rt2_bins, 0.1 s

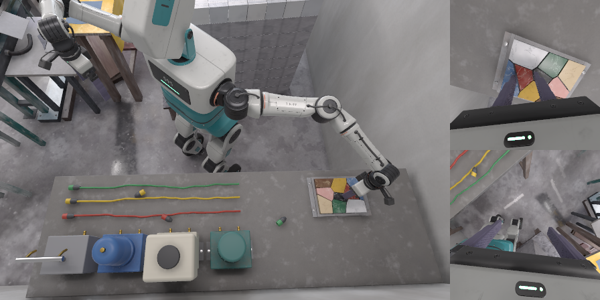R 330 -220 325, 0 0 -100, 0 -100 0, 128. L -106 781 39, 0 0 -100, 94 -33 0, 49. Camera 468 536 1120, -31 -25 -92, -66 75 2

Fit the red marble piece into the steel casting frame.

0 128 128 128 128 128 128 0 128 128 130 128 128 128 143
